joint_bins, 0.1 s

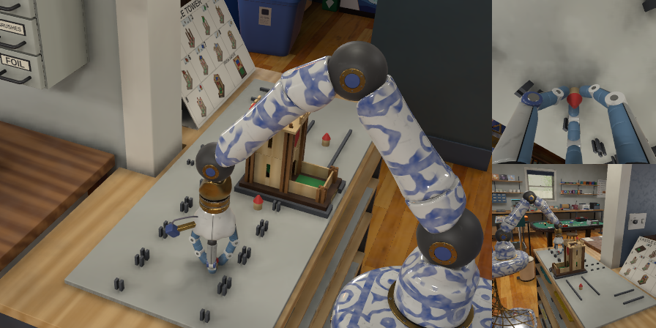R joints 3 31 9 110 -7 40 80, 497 34 30, 0 0 -100, 35 -94 0, 19, tips 0 -17 147, 16 9 147, -15 9 147. Torso joints 528. Base. Camera 62 980 991, 30 -77 -57, -92 -39 4

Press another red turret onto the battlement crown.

128 128 128 128 128 128 128 4 128 129 127 125 127 126 131 126 126 128 128 128 128
